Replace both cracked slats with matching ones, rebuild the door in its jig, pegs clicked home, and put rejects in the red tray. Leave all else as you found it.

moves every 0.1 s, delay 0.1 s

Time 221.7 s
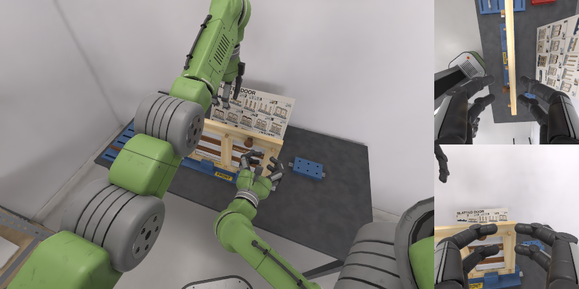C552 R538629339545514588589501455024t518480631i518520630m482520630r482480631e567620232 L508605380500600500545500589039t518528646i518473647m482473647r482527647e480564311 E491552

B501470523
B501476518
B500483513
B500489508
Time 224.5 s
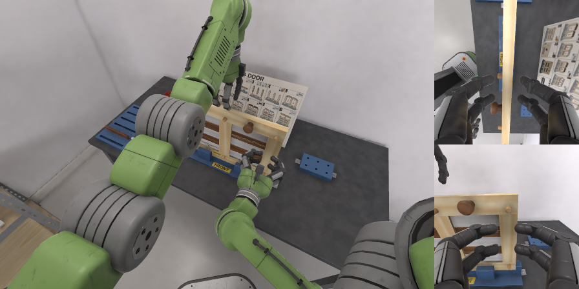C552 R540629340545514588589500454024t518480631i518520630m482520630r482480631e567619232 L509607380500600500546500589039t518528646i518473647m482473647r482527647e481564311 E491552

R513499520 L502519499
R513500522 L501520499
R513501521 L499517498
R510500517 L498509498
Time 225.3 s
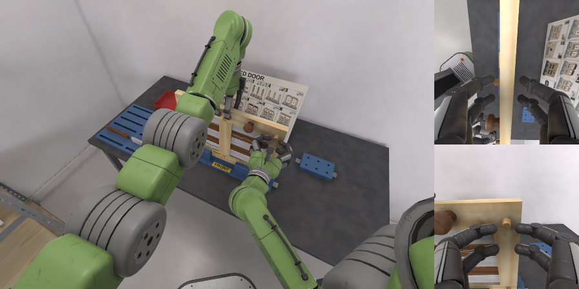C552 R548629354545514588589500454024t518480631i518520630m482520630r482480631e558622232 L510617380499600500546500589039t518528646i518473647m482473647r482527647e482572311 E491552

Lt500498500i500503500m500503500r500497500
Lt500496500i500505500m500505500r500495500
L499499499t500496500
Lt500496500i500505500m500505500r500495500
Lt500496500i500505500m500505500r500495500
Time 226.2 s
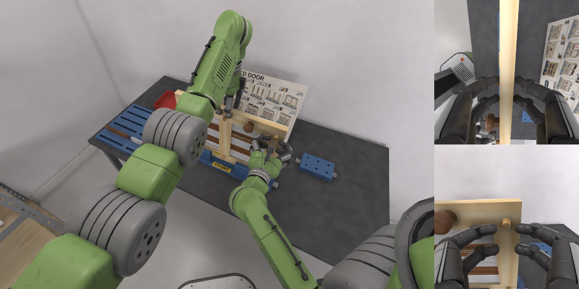C552 R548629354545514588589500455024t518480631i518520630m482520630r482480631e558622232 L510617380499600500546500589022t518520646i518482647m482482647r482518647e482572311 E491552

Lt500496501i500500499m500500499r500500499
Lt500494498i500511496m500511496r500489496
Lt500481491i500529485m500529485r500471485
Lt500471482i500543472m500543472r500457473
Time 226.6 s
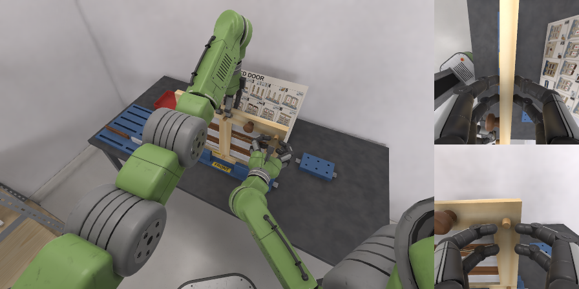C552 R548629354545514588589500455024t518480631i518520630m482520630r482480631e558622232 L510617380499600500546500589018t518517647i518482647m482482647r482517647e482572311 E491552

L499499498t500469481i500545469m500545469r500455469
Lr500456470
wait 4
L499498498
hold
L499498498
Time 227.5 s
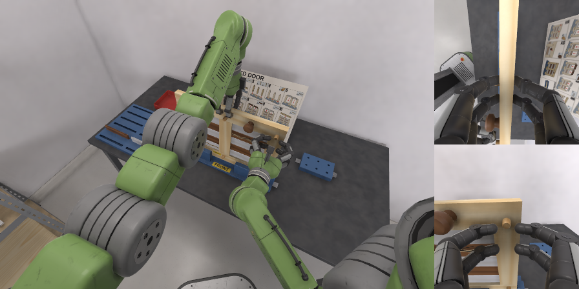C552 R548629354545514588589500455024t518480631i518520630m482520630r482480631e558622232 L510617380500600500546500589015t518515645i518484646m482484646r482515646e482572311 E491552

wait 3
R501499502
R503499505
R503499506
R503499505501500499500
Re496509504
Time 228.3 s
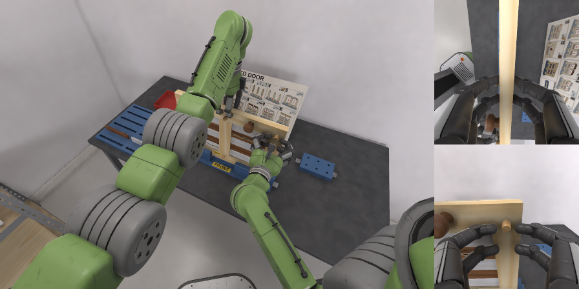C552 R549629356545514588589500454024t518480631i518520630m482520630r482480631e557623232 L510617380500600500546500589015t518515645i518484646m482484646r482515646e482572311 E491552

R500500500 L499498498
hold
Rt500504500i500497500m500497500r500503500
Rt500506500i500495500m500495500r500505500
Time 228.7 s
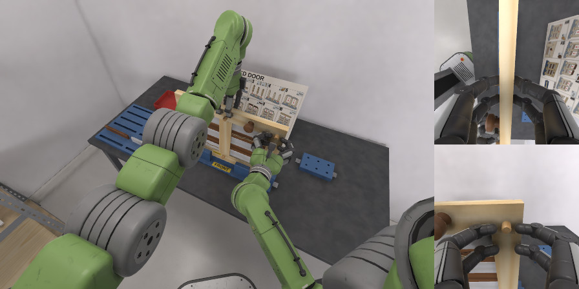C552 R550629357545513588589500455024t518480631i518520630m482520630r482480631e556624233 L510617380500600500545500589015t518515645i518484646m482484646r482515646e482572311 E491552

Rr500505500
Rt500504500i500495500m500495500r500505500
Ri500495500m500495500r500505500
Rt500503500i500495500m500495500r500505500
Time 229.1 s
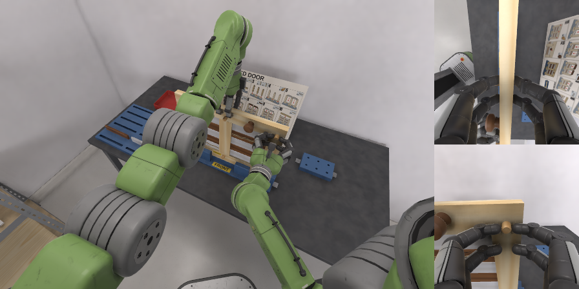C552 R550629357545513588589500455013t518486631i518515630m482515630r482485631e556624233 L510617380500600500545500589015t518515645i518484646m482484646r482515646e482572311 E491552

Rt500498500i500501500m500495500r500505500
Ri500501500m500495500r500505500
Ri500501499m500495500r500505500
Rm500495500r500505500
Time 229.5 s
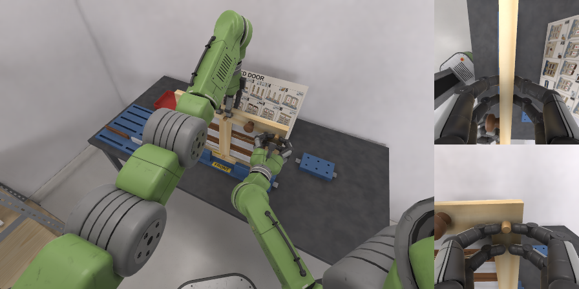C552 R550629357545513588589500455013t518485631i518514631m482509631r482491631e556624233 L510617380500600500545500589015t518515645i518484646m482484646r482515646e482572311 E491552

Rt500508496i500488494m500491494r500510494
Rt500516491i500477486m500480485r500520484
Rt500521486i500471478m500474476r500526475
Rt500519487i500472479m500475478r500525477 L499498498
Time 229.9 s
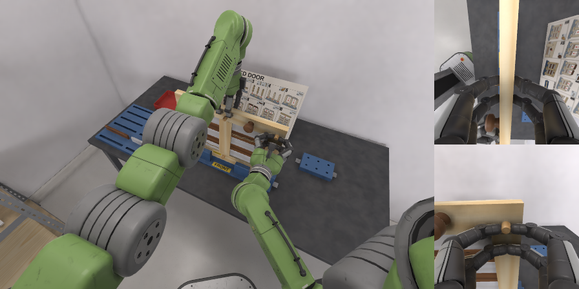C552 R550629357545513588589500455009t518487630i518512630m482506629r482495630e556624233 L510617380500600500546500589015t518515645i518484646m482484646r482515646e482572311 E491552

Rt500520487i500471478m500474479r500526478
Rt500519486
Ri500470477
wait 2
R498499496e500505501 Le500498500
R497499495
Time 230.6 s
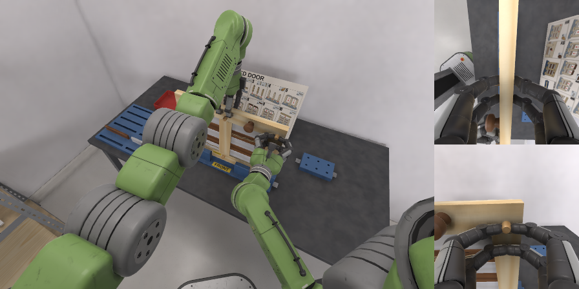C552 R550629357545513588589500454008t518488630i518512631m482505629r482495629e556624233 L510617380500600500545500589015t518515645i518484646m482484646r482515646e482572311 E491552

R497498494500500500500
R497498494
R496499494
R496499493500500500500 Lr500458472
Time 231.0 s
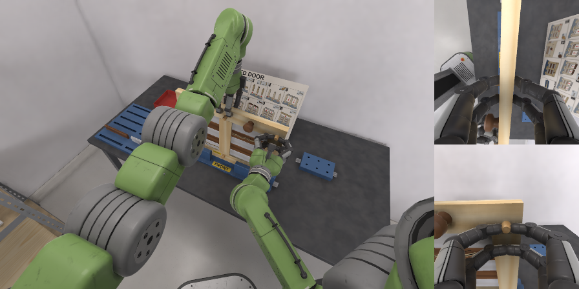C552 R549628355545514588589500454008t518488631i518512631m482505629r482495629e557624232 L510616380499600500546501589015t518515645i518484646m482484646r482515646e482571311 E491552

R495499491
R494499489
R492499486t500520484i500471474
R491499483
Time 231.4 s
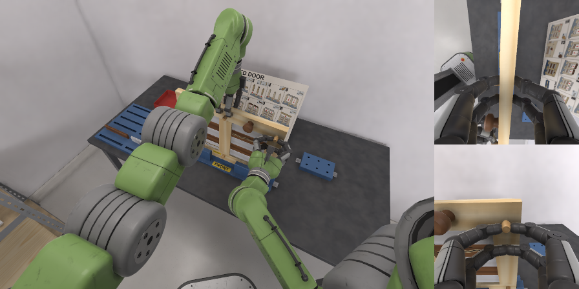C552 R548628353546514588589500454008t518488631i518512632m482505629r482495629e558624232 L510616380499600500546501589015t518515645i518484646m482484646r482515646e482571311 E491552

R490500480
R490501478500502500500
R492506475498507501500
R497511476496513503500
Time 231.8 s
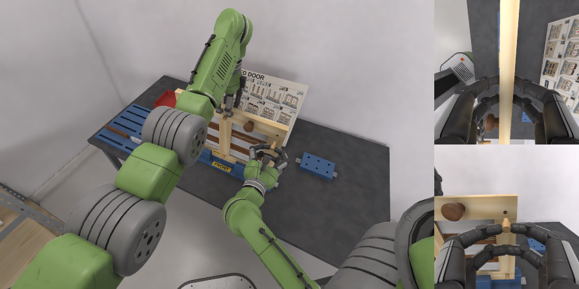C552 R544629344547514587588500452008t518488631i518512632m482505629r482495629e563623230 L510616380500600500546500589015t518515645i518484646m482484646r482515646e482571311 E491552

R503515483495517504500
R508516490495518505500
R512517494495519505500
R513517494494519505500
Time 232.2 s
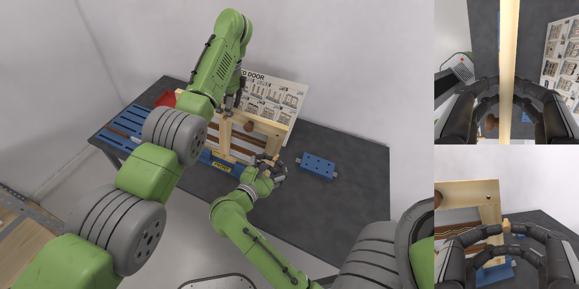C552 R547636338564523573575501434008t518488631i518512632m482505629r482495629e561623236 L510616380500600500546500589015t518515645i518484646m482484646r482515646e482571311 E491552

R514516494494518506500
R515516495494518506500
R516517495495518506500
R516517495495517507500
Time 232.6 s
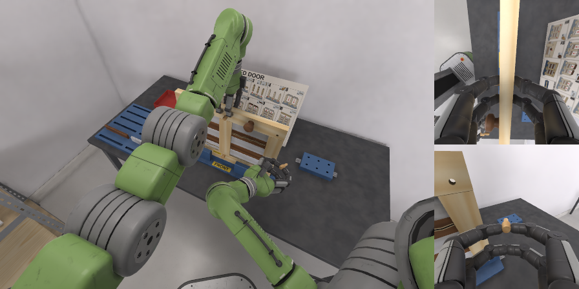C552 R554643336579534551554500416008t518488631i518512632m482505629r482495629e554625242 L510616380500600500546500589015t518515645i518484646m482484646r482515646e482571311 E491552

R518518495495517508500
R520518495494517508500
R523518495494516509500t501519486
R525518495495516510500
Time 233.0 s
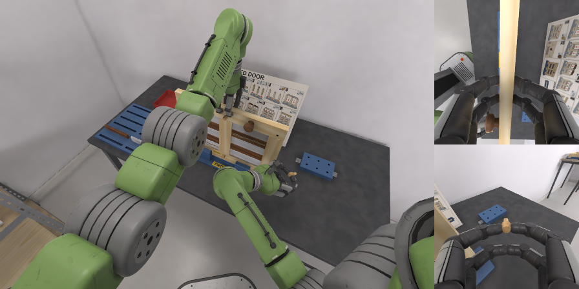C552 R562652333584546527532498405008t518488631i518512632m482505629r482495629e549625248 L510616380500600500546500589015t518515645i518484646m482484646r482515646e482571311 E491552

R529520496496515511500
R532520497497513513500
R538519497498511515500t498518487i500473477m500477481r500524480
R542519498499509516500t498520486i500471475m500475479r500526478
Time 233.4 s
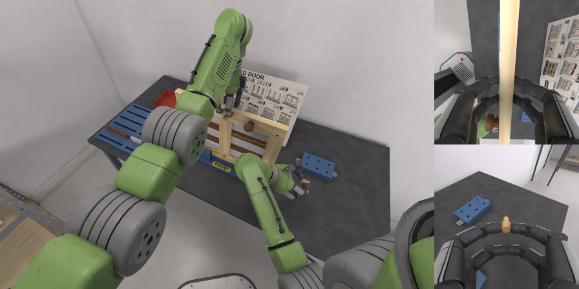C552 R576661331578562507512496401008t520488631i518512631m482505629r482495629e547626252 L510616380500600500546500589015t518515645i518484646m482484646r482515646e482571310 E491552

R543517502501506517500
R542515506501503518500
R538512510501502519500
R534510514501501519500
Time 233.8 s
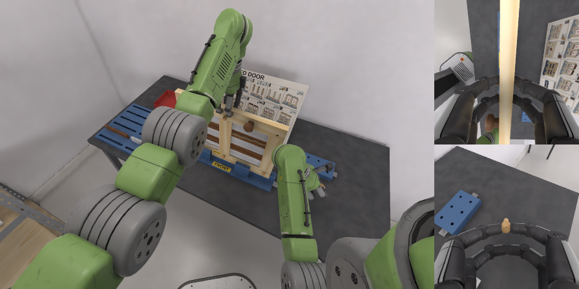C552 R593669333560580500504497400007t518488631i518512631m482505629r482495629e548628255 L510616380500600500546500589015t518515645i518484646m482484646r482515646e482571311 E491552

R530508518501500519500
R527506521501499519500
R524505524501499519500
R522504525501498519500
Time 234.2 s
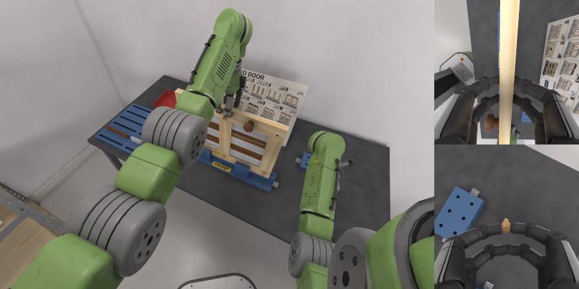C552 R605674341535594499504498400007t518488631i518512631m482505629r482495629e554626268 L510616380500600500546500589015t518515645i518484646m482484646r482515646e482571310 E491552

R520503527500498519500
R518503528500498518500
R516502530500497518500
R515503529500497518500
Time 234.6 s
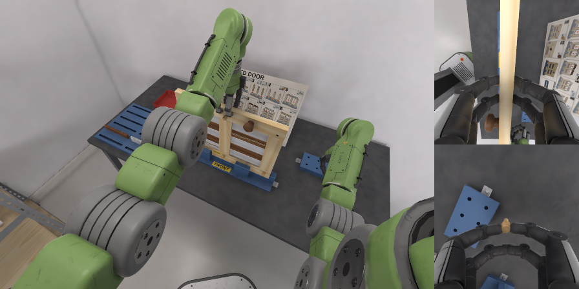C552 R613677353508600498506498400008t518488631i518512631m482505629r482495629e568620285 L510616380500600500546500589015t518515645i518484646m482484646r482515646e481571310 E491552

R512510525501498516500
R508519519501498512500
R503521510501499506500
R500517503
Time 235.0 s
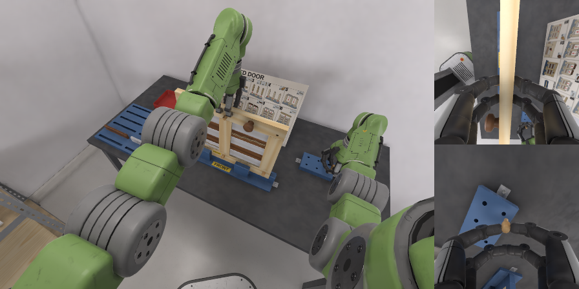C552 R617683363486599497510499400008t518488631i518512631m482505629r482495629e581610299 L510616380500600500546500589015t518515645i518484646m482484646r482515646e481571310 E491552

R498510499
R498502499
hold
hold
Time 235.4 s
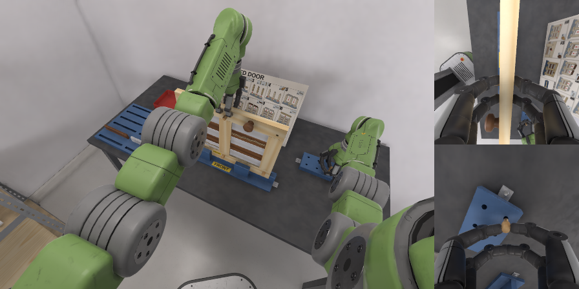C552 R617687363486599498509499400008t518488631i518512631m482505629r482495629e583611301 L510616380500600500546500589015t518515645i518484646m482484646r482515646e481571310 E491552

hold
hold
R498501498
R498503498501500501500
R498507498
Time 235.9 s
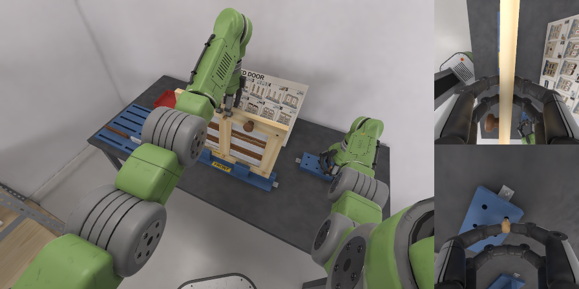C552 R617687363486599498509500400008t518488631i518512631m482505629r482495629e583611301 L510616380500600500546500589015t518515645i518484646m482484646r482515646e481571310 E491552

R499510498
R498512498t501520485i499471474
R498510499t501515489i499476482m500480485r500521484
R499505499t500506497i500491495m500492496r500508496
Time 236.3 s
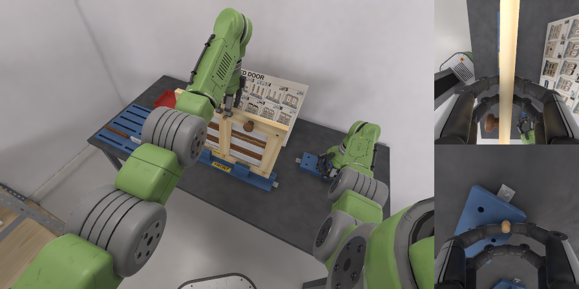C552 R617692363485599499509500400008t519488631i518512631m482505629r482495629e583612301 L510616380500600500546500589015t518515645i518484646m482484646r482515646e481571310 E491552

Rt499500500i500500501m500500501r500500501
Rt499498500i500501500m500501500r500499500
R499499498t500498500i500502500m500501499r500499499
Rt500498500i500502500m500502499r500498499
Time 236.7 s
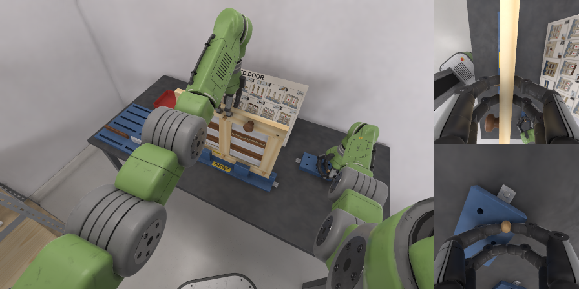C552 R617693363486599499509500400011t518486632i518513632m482507630r482493631e583612302 L510616380500600500546500589015t518515645i518484646m482484646r482515646e481571310 E491552

Rt500495500i500505500m500507500r500494500
Rt500490500i500510499m500512500r500488500
Rt500489501i500510499m500511501
Rt500492500
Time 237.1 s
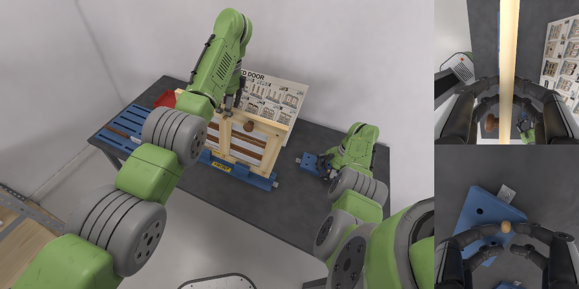C552 R617693363486599499509500400024t518479631i518519631m482515630r482485630e583612301 L510616380500600500546500589015t518515645i518484646m482484646r482515646e481571310 E491552

Ri500500499
Rt501498499i500497500
Rm500501500
Rt500502500
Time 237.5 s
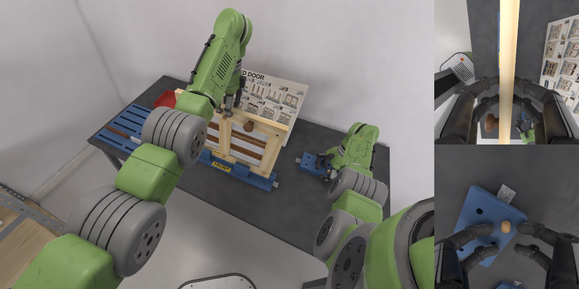C552 R617693363486599499509500400031t519474630i518521630m482519631r482481630e583612301 L510616380500600500546500589015t518515645i518484646m482484646r482515646e481571310 E491552

Rt500505500
Rt500506500
Rt500504500
hold
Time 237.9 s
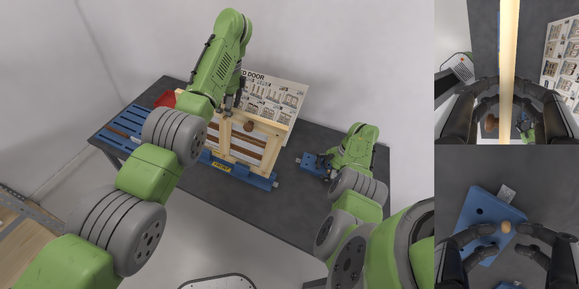C552 R617693363486599499509500400025t519479630i518520630m482520631r482481630e583612301 L510616380500600500546500589015t518515645i518484646m482484646r482515646e481571310 E491552

hold
R499489498e501491502
R499479498500500499500
R496467496501500496500
R490463490501500493500
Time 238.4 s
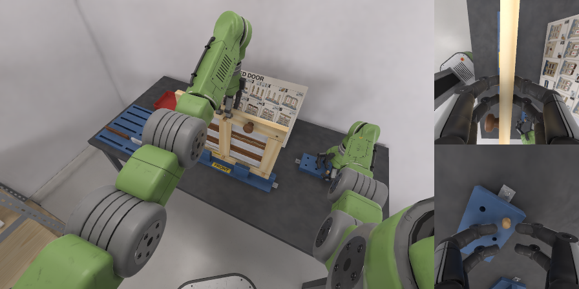C552 R617691363486599499509501400024t519480630i518520630m482520631r482481630e583612301 L510618380500600500545500589015t518515645i518484646m482484646r482515646e481572310 E491552

R485466486502500488500
R480475482503500484500
R477480479504501482500
R476481479504501482500
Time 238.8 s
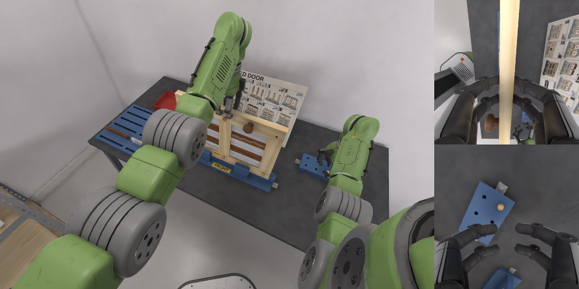C552 R612678359503600503509503400024t519480630i518520630m482520631r482481630e571618289 L510618380500600500546500589015t518515645i518484646m482484646r482515646e481572310 E491552

R474482479503500482500
R472483478503500482500
R470484478504500482500
R468485478504499481500
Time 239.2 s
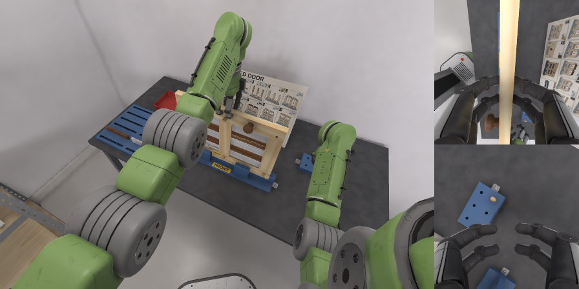C552 R602670350529595510510507401024t519480630i518520630m482520631r482481630e557625273 L510618380500600500545500589015t518515645i518484646m482484646r482515646e482572310 E491552

R465485477504498481500
R462487476504498482500
R458488475504497482500
R454490475504497482500
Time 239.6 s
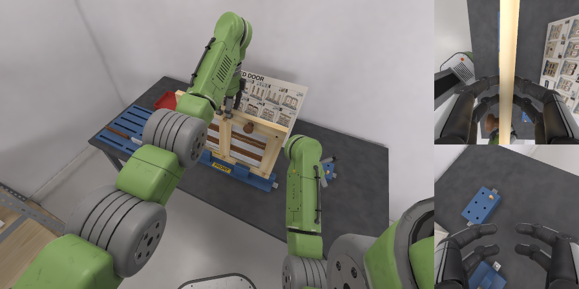C552 R589664341553583517515511402024t519480630i518520630m482520631r482481630e549628255 L510618380500600500546500589015t518515645i518484646m482484646r482515646e482572310 E491552

R450491477505495482500
R447491481505494483500
R447490488504492484500
R447488495504490485500
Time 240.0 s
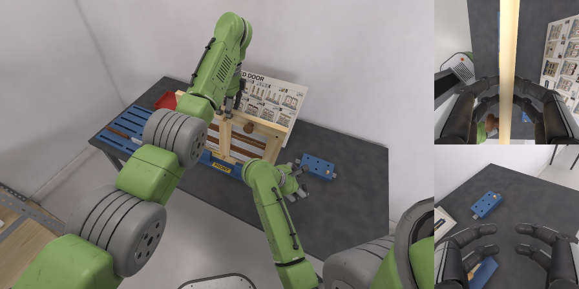C552 R569659333570566527525513404024t519480630i518520630m482520631r482481630e550628243 L510618380500600500546500589015t518515645i518484646m482484646r482515646e482572311 E491552

R448486501505488486500
R449484507505487487500
R452483513504486489500
R454482517504485489500
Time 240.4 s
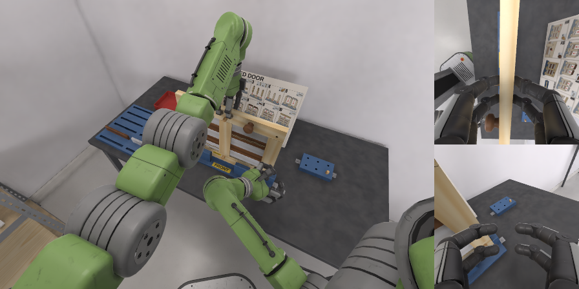C552 R548653333576548543543513411024t519480630i518520630m482520631r482481630e550627247 L510618380500600500545500589015t518515645i518484646m482484646r482515646e482572310 E491552

R455480521504484490500
R457480524504483490500
R458479526505483491500
R459479527505483491500
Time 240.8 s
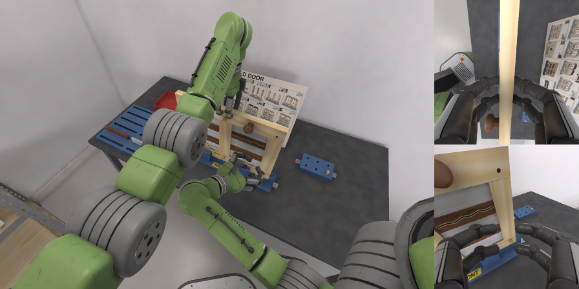C552 R529644343571534562563510423024t519480630i518520630m482520631r482481630e543628253 L510618380500600500545500589015t518515645i518484646m482484646r482515646e482572310 E491552

R459479528504482491500
R460479529504482491500
R463480530504483492500
R469482531503484493500
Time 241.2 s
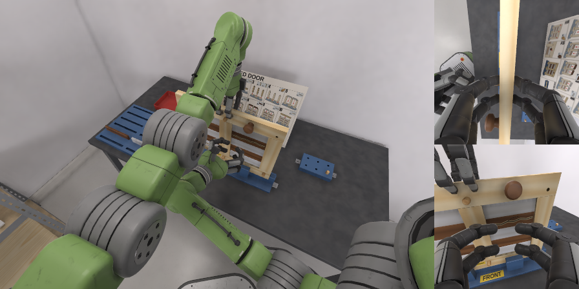C552 R512635356558521579580504440024t519480630i518520630m482520631r482481630e536628258 L510618380500600500545500589015t518515645i518484646m482484646r482515646e482572310 E491552

R484488532502489495500
R499493531502493497500
R507496525
R507499518
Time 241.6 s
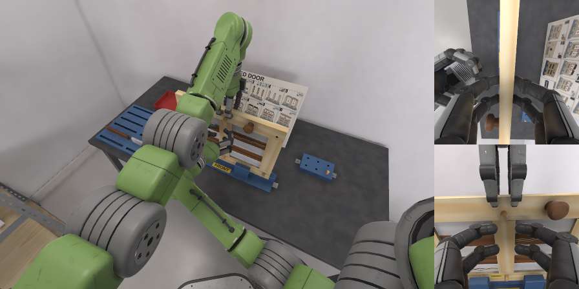C552 R505630370547514587588500453024t519480630i518520630m482520631r482480630e533628263 L511618380500600500545500589015t518515645i518484646m482484646r482515646e482572310 E491552

R504499509 Lm500545468r500458473
R501500502
hold
hold
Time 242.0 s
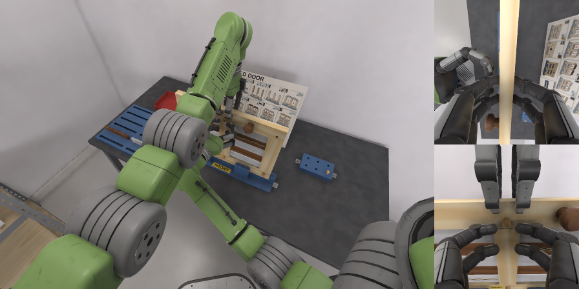C552 R507630375545514588589499454024t519480630i518520630m482520631r482480630e533628264 L511618380500600500546500589015t518515645i518484646m482484646r482515646e482572310 E491552

R500499499
hold
R502499502
R503499506500500501500
R504499507
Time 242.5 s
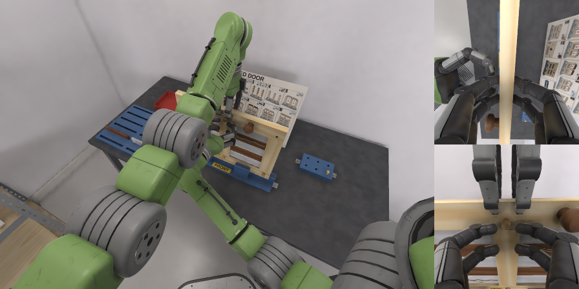C552 R508630376545514588589500454024t519480630i518520630m482520631r482480630e533628265 L511618380500600500546500589015t518515645i518484646m482484646r482515646e482572310 E491552

R504498506
R502498503
R500499500
Rt500502500i500498500m500497500r500502500
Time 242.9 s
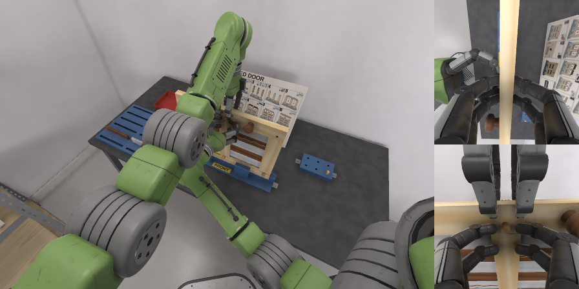C552 R509630378545514588589500454024t519480630i518520630m482520631r482480630e533627266 L510618380500600500546500589015t518515645i518484646m482484646r482515646e482572310 E491552

Rt500504500i500496500m500495500r500504500
hold
Rt500504501i500496501m500495500r500504501
Ri500496501m500495500r500504501
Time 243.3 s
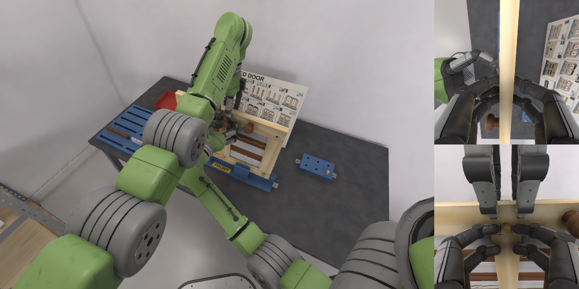C552 R509630378545514588589500454017t519484630i518516630m482516631r482484630e533627266 L511618380500600500546500589015t518515645i518484646m482484646r482515646e482572310 E491552

Rt500503500i500496501m500495500r500505500
Rt500503500i500495500m500495500r500505500
Rt500499500i500500501m500495500r500505500
Rt500498500i500501500m500495500r500505500
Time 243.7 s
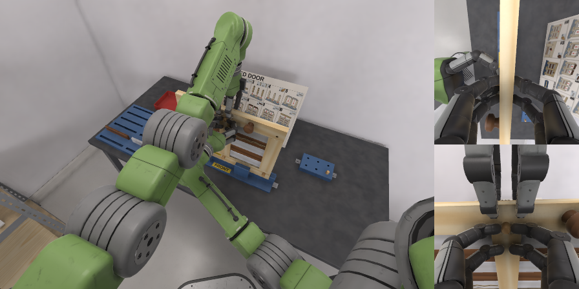C552 R509630378545514588589500455011t519486631i518513631m482510631r482489631e533627266 L511618380500600500546500589015t518515645i518484646m482484646r482515646e482572310 E491552

Rm500495500r500505500
Rt500504498i500495497m500496497r500505497
Rt500512494i500483490m500486489r500515489
Rt500518489i500474482m500477480r500523480
